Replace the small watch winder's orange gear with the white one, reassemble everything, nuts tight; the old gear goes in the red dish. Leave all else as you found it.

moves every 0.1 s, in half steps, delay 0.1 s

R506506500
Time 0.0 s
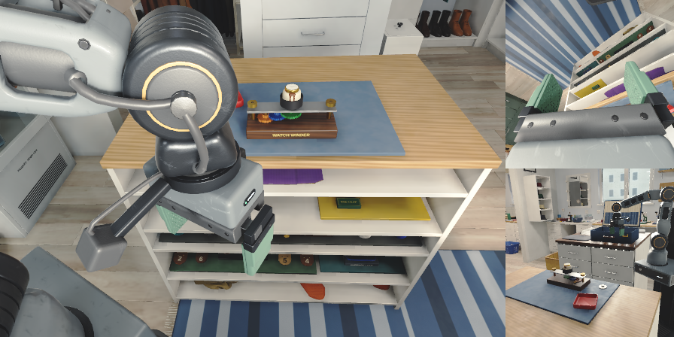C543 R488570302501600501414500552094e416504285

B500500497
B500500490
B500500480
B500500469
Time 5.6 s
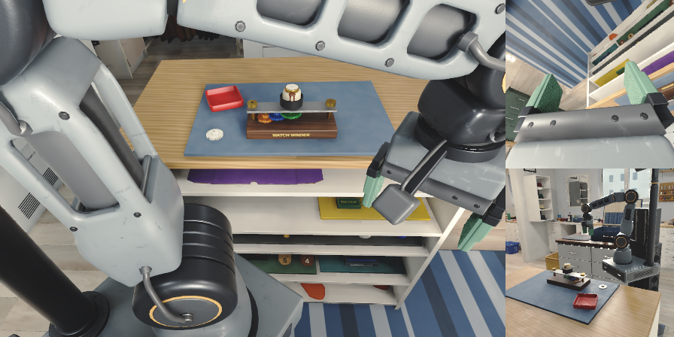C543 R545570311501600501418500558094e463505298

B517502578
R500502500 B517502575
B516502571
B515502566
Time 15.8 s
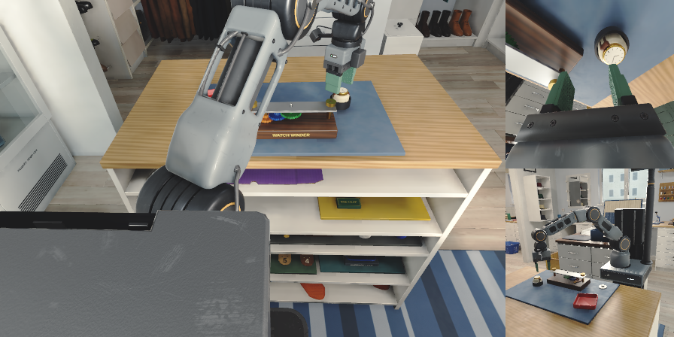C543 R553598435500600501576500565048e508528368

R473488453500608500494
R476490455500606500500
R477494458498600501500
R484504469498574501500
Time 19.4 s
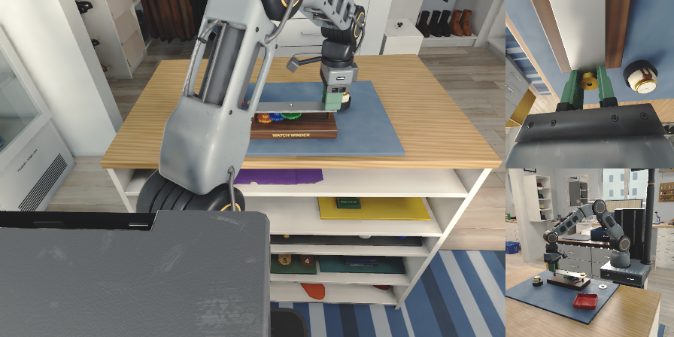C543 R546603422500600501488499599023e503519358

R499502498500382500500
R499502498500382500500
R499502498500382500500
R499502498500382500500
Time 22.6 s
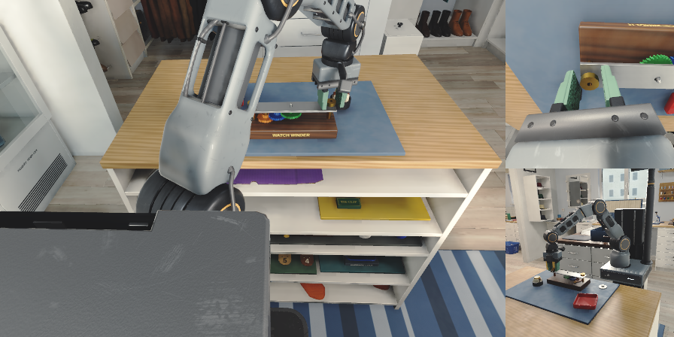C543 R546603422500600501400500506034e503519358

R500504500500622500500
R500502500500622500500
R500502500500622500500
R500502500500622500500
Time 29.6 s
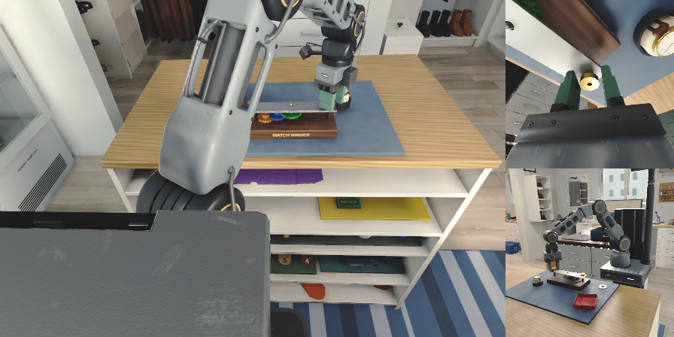C543 R546602422500600500574500567034e503519358

hold
R500502500500504500500
R500502500
hold
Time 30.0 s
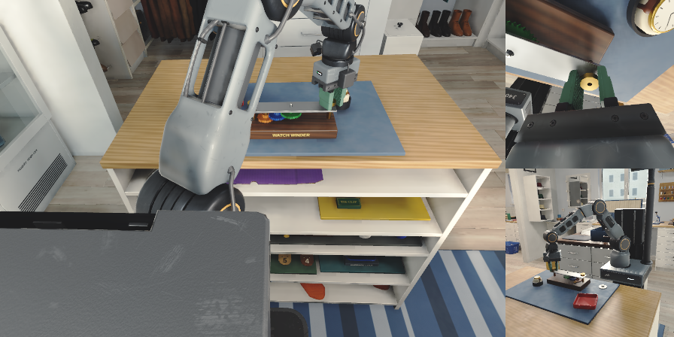C543 R546602422500600500587500549024e503519358

R500502500500492500500
R500502500502450499500
R500502500502404499500
R500502500500382500500
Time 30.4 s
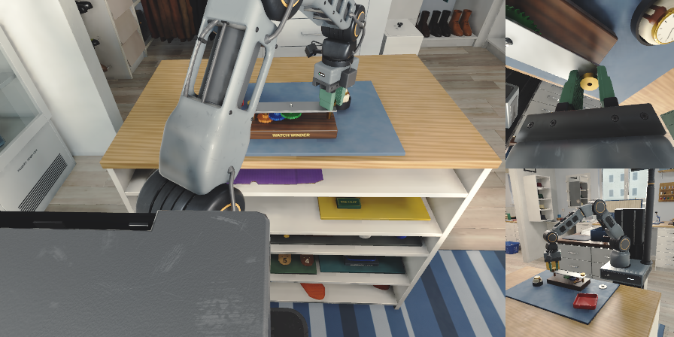C543 R546602422500600501565500576024e503519358

R500502500500378500500
R500502500500378500500
R500502500500378500500
R500502500500378500500
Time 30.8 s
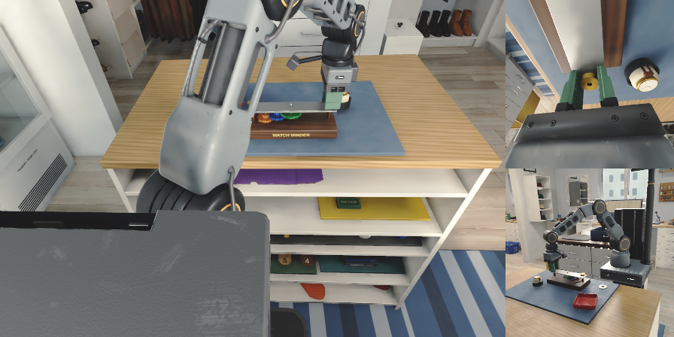C543 R546602422500600501492499600024e503519358

R500502500500378500500
R500502500500378500500
R500502500500378500500
R500502500500378500500
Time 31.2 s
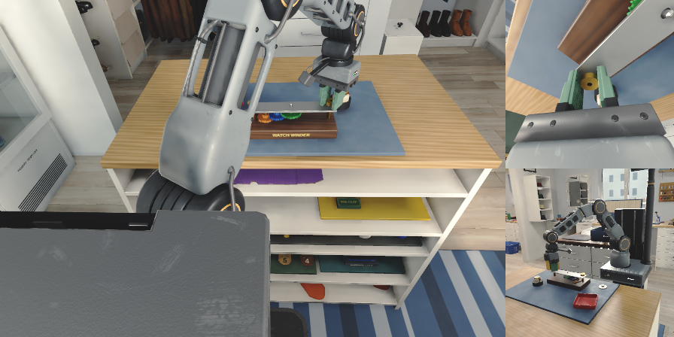C543 R546602422500600500417500556024e503519358

R500502500501378502500
R500502500501378502500
R500502500500378500500
R500502500500378500500
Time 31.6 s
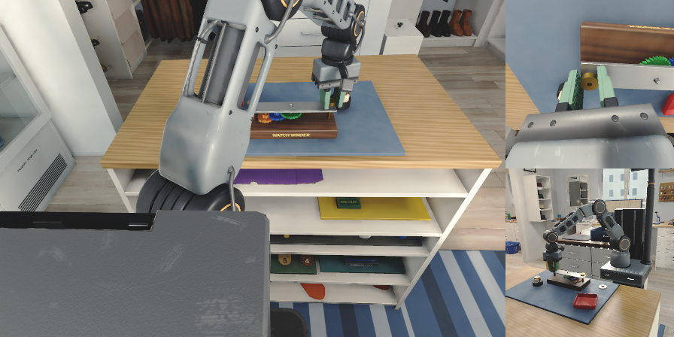C543 R546602422500600500405500470024e503519358

R500502500501378502500
R500502500501378502500
R500502500500378500500
R500502500500378500500
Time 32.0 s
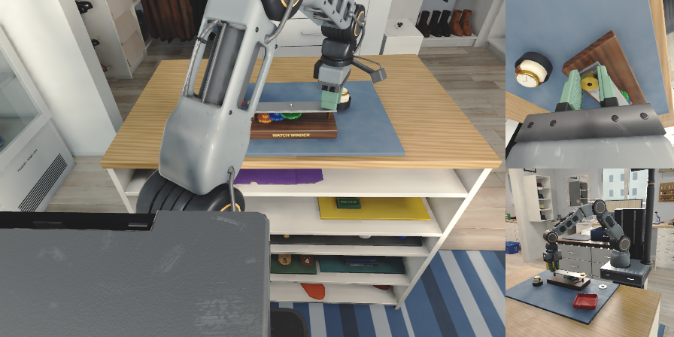C543 R546602422500600501464500407024e503519358

R500502500500378500500
R500502500500378500500
R500502500500386500510
R500502500500428500500
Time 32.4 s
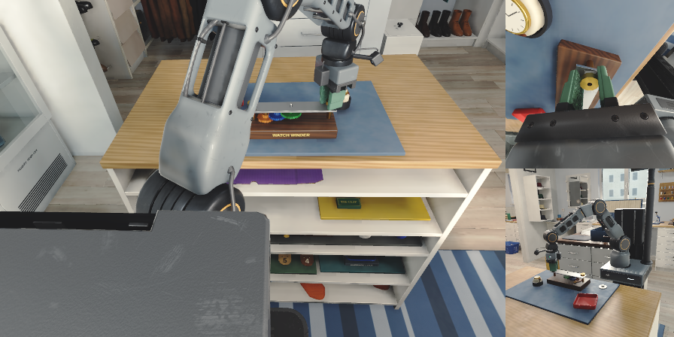C543 R546602422500600500550500413024e503519358

R500502500500472500500
hold
hold
hold
R500502500500550500500
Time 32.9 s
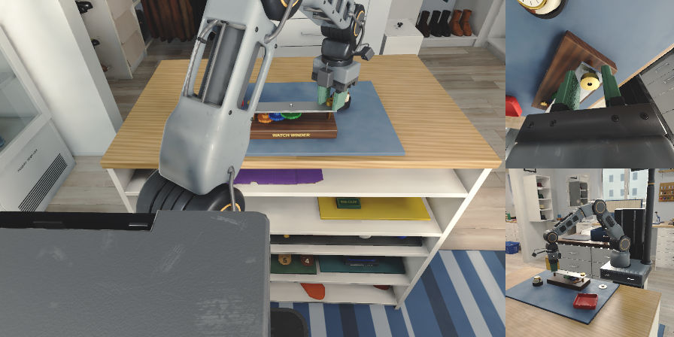C543 R546602422500600500568500426034e503519358

R500502500500600500500
R500502500500622500500
R500502500500622500500
R500502500500622500500
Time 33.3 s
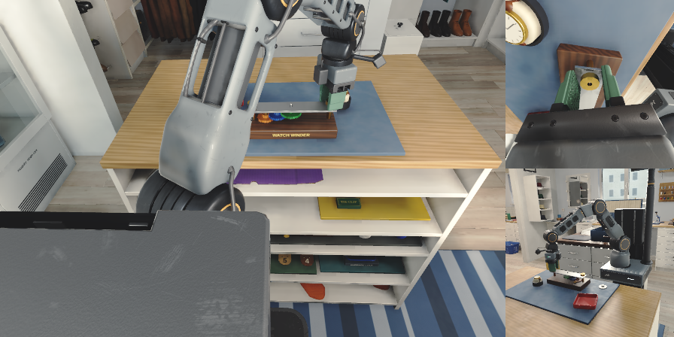C543 R546602422500600501516501401034e503519358

R500502500500622500500
R500502500500622500500
R500502500500622500500
R500502500500622500500
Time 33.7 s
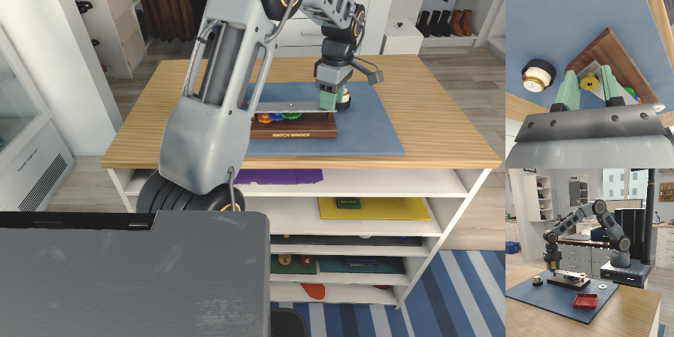C543 R546602422500600501433500426034e503519358

R500502500500622500500
R500502500500622500500
R500502500500622500500
R500502500500622500500
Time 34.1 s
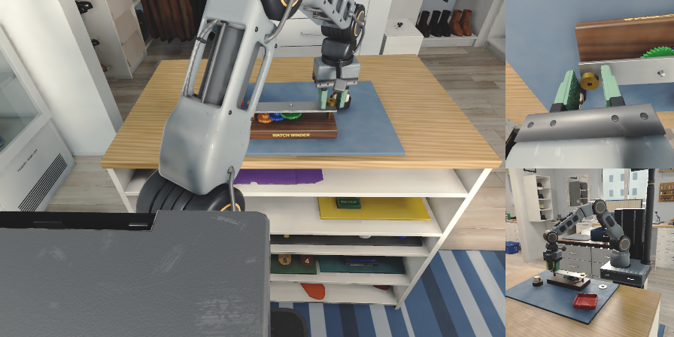C543 R546602422500600501400500506034e503519358

R500502500500622500500
R500502500500622500500
R500502500500622500500
R500502500500622500500
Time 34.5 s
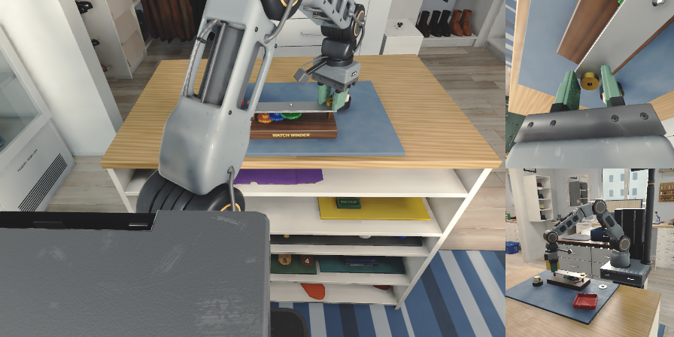C543 R546602422500600501443499582034e503519358

R500504500501622502500
R500504500501622502500
R500502500500622500500
R500502500500622500500
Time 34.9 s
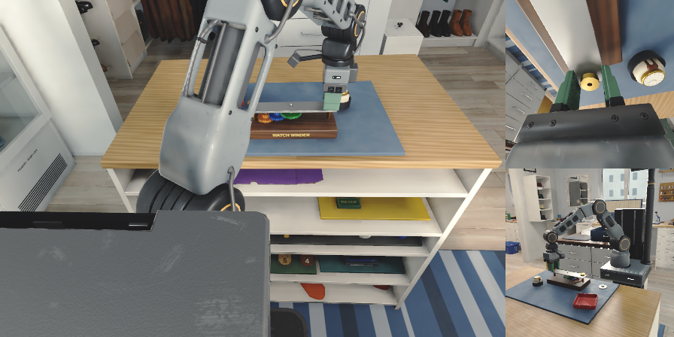C543 R546602422499600501528499596034e503519358

R500502500500614500480
R500502500500572500500
R500502500500526500500
hold
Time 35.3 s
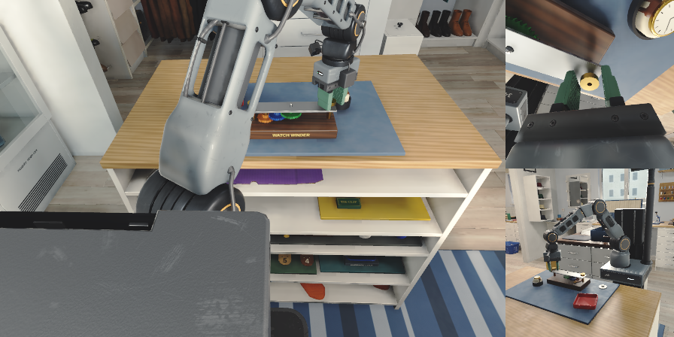C543 R546602422500600501586500551034e503519358

hold
hold
R500502500500492500500
R500502500500450500500
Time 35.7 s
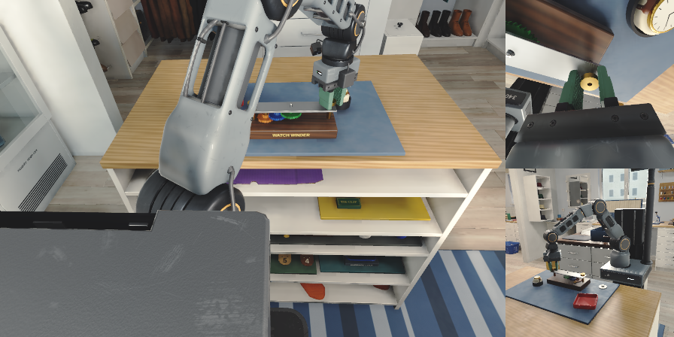C543 R546602422500600501587500549024e503519358

R500502500500406500500
R500502500500384500500
R500502500500378500500
R500502500500376500500
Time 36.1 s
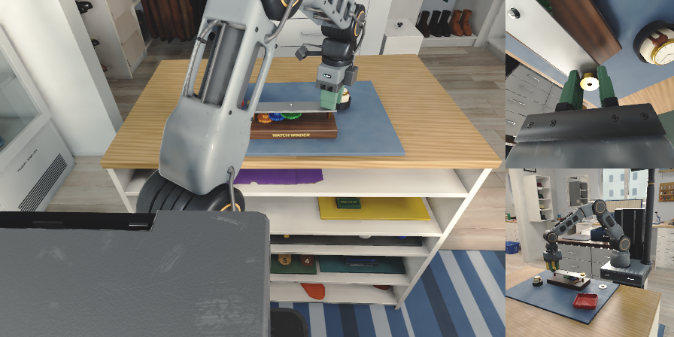C543 R546602422500600501547499588024e503519358

R500502500500378500500
R500502500500378500500
R500502500500378500500
R500502500500378500500
